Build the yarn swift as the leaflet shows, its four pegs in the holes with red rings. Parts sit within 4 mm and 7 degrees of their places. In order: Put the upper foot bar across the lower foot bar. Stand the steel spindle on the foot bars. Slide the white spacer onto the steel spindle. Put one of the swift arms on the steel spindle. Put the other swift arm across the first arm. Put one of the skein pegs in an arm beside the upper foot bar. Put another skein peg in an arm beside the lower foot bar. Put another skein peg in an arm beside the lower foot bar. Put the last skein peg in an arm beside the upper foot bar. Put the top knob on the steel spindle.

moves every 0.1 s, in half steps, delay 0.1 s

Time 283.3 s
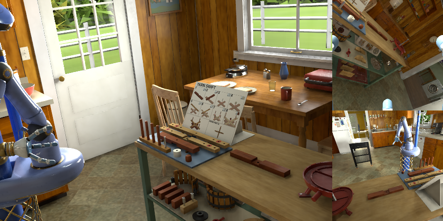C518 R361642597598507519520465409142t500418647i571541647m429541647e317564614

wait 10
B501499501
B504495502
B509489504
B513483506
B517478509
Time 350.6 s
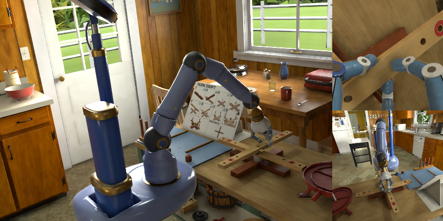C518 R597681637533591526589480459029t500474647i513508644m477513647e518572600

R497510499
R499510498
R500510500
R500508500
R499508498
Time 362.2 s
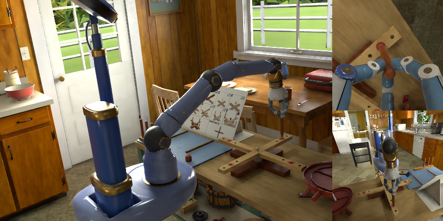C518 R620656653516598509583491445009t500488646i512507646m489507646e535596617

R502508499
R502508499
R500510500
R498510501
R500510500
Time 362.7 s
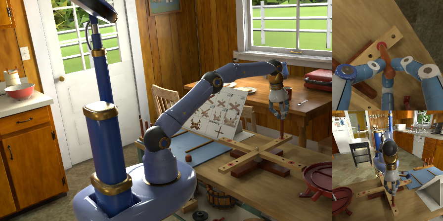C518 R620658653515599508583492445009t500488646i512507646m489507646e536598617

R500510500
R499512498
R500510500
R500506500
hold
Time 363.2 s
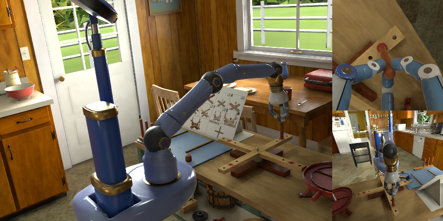C518 R620661653515599508583492445009t500488646i512507646m489507646e536598617

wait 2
Rt500510495i487493492m513493492
Rt500499500i499500500m501500500
Ri501500500m499500500
Rt500499500i501501500m499501500
Rt500499499i501501499m499501499
Rt500498499i502501499m498501499
Rt500495500i504502500m496502500
hold
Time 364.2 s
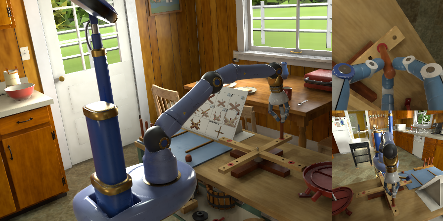C518 R620661653515599508583492445015t500486646i514508646m486508646e536598618

Ri502501501
Rt500498500
hold
hold
R500482500t500496500i503502500m496502500
R496462502
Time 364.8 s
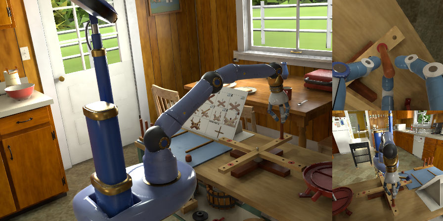C518 R620661653515599508583492445024t500480646i518510647m483510647e536598618

R479444500498498501500
R458438497499496503500
R429456494499496503500
R403484492499494503500
R390500493499494503500
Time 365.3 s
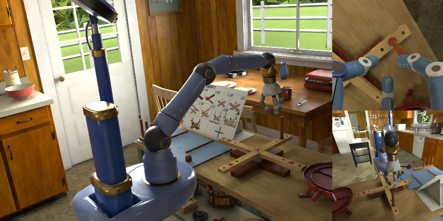C518 R609649652514599508585492447032t500476646i521512647m479512647e528587616

R388504493497494504500
R391504499498492505500
R392504505498492505500
R390504510498494505500
R389506513497494506500
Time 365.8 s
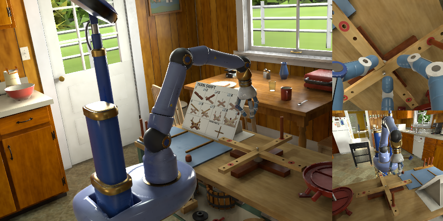C518 R579650652511599508588493454032t500476646i521512647m479512647e506568609

R390506519497492506500
R392506523497492504500
R393506529497492504500
R395506533498492505500
R395506537498492505500
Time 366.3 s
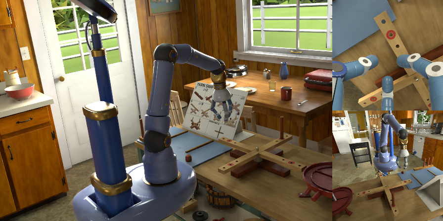C518 R550652658508599506592495460032t500476646i521512647m479512647e490561602

R397506541497492504500
R399506544497492504500
R401506548498492505500
R401506552498492505500
R403506556497492504500
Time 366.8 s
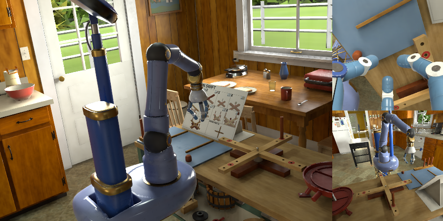C518 R522654669505600505594497467032t500476646i521512647m479512647e483559600

R404506558497492504500
R406506558497492504500
R406506558499494503500
R405506559499492503500
R404506558500492504500
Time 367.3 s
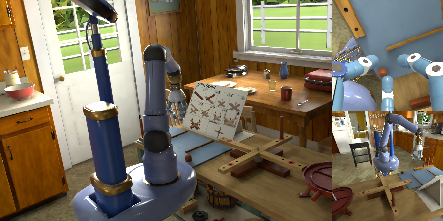C518 R496655684503600502597498474032t500476646i521512647m479512647e480561608

R405506559500492504500
R406506558499492503500
R406508558499492503500
R411510554499492503500
R420514549499494503500t500502500i497498500m502499500
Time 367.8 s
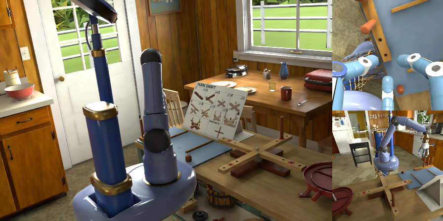C518 R470657700500600500598500481032t500476646i521512647m479512647e475567621

R445522533499496503500i496498499m504498499
R472524519t500510496i487492494m513492494
R489514508t500501500i499499500m501499500
R496506502t500507498i491495496m509495496
Rt500497502i505503503m496503503
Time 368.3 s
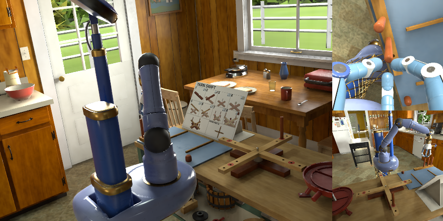C518 R460662706499600499599501484017t500482645i514508644m486508644e471573630

Rt500502500i497498499m503498499
Rt500497502i506503503m495503503
Rt500498501
Rt500493501i508505502m492505502
hold
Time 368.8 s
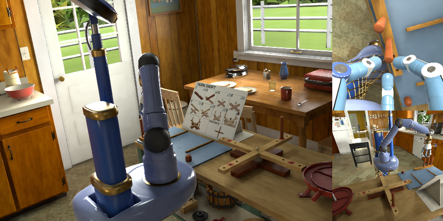C518 R460662706499600500599501484022t500481646i516509646m484509646e471573630

Ri504503500
Rt500498500
hold
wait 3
R501510502500498500500
R501522502t500503500i498498500m503498500
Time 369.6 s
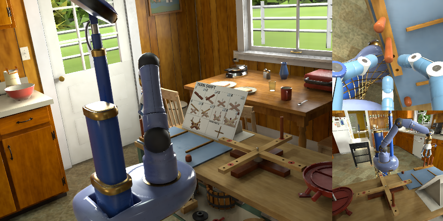C518 R460662706499600500599501484033t500475647i521513647m479513647e471573630

R501532502t500505500i496497500m505497500
R501536502t500505500i496497500
R502534499t500505500i495498500m505497500
R500526500t500505500i495498500m505497500
R500512500502500499500t500505500i495498500m505497500
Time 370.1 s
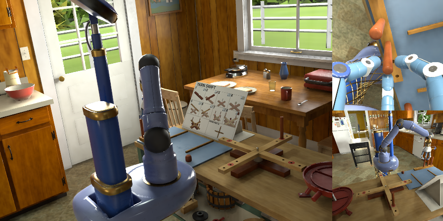C518 R460670706499600499599501484023t500480647i517510647m484510647e471575633

Rt500505500i495497500m505497500
Rt500505500i495497500m505497500
Rt500501500i499499499m502499499
Rt500508496i489493494m511493493
Rt500515491i480488486m520488485
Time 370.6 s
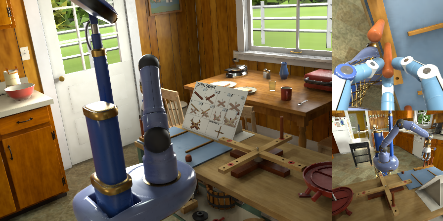C518 R460672707499600500599501485013t500486647i513508648m488507648e470575633

R500498500t500520487i474485481m526485480
R499482498t500520488
R501462497m524486482
R511440490m524485482
R526424480
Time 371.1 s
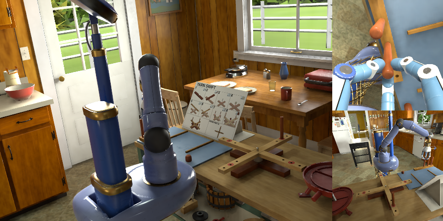C518 R460668706499600500599501484009t500487646i511507646m490506646e471574632

R547428461
R567446447
R580464437
R585478435
R585488435
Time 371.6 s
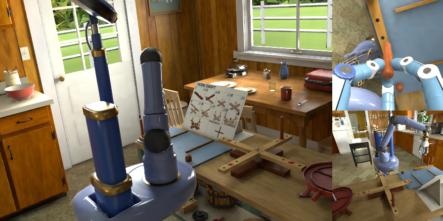C518 R474652695500600501599501485009t500487646i511507646m490506646e475565618

R586494432
R588496431497502499500
R586498432
R585500435
R586500432
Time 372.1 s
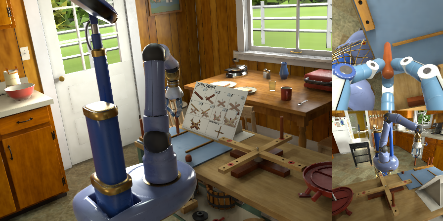C518 R497650678500600500599500484009t500487646i511507646m490506646e479560603

R586498432500500500500
R586498432
R586498432
R586500432
R587498434
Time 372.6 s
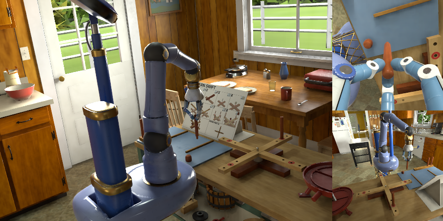C518 R520650660499600501599501484009t500487646i511507646m490506646e481558595

R585498435
R584500433
R586500432499502498500
R586498432
R584498433
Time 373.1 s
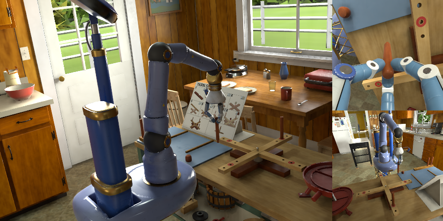C518 R544650642499600501599501483009t500487646i511507646m490506646e486558593

R584500433
R584500433
R586498432
R586498432
R587500434e550520519
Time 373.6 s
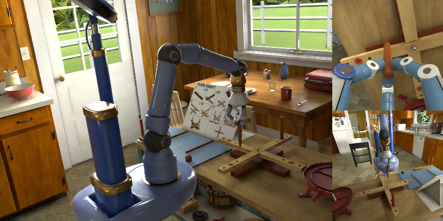C518 R567650624499600501599501483009t500487646i511507646m490506646e496561596

R584500433e554524517
R585498435e560526507
R584498433
R584500433498500496500
R584502436
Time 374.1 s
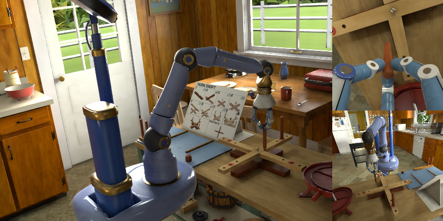C518 R590650606498600501599502483009t500487646i511507646m490506646e512568599

R580504437
R572508444
R549516460
R526522480
R510516493
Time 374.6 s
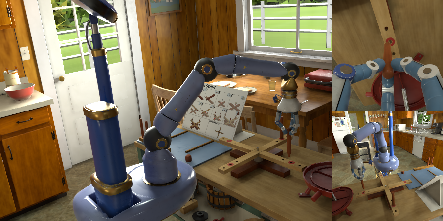C518 R610652591499600501598501483009t500487646i511507646m490506646e529579595

hold
hold
hold
R498502501
R498506501
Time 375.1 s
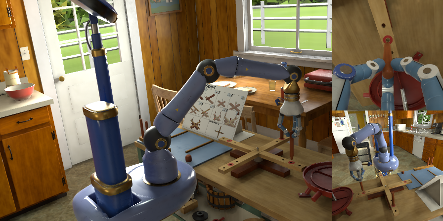C518 R611654590500600501598500483009t500487646i511507646m490506646e530580595

R499508503
R501510502503500501500
R501510502
R500510500
R499508503502500499500
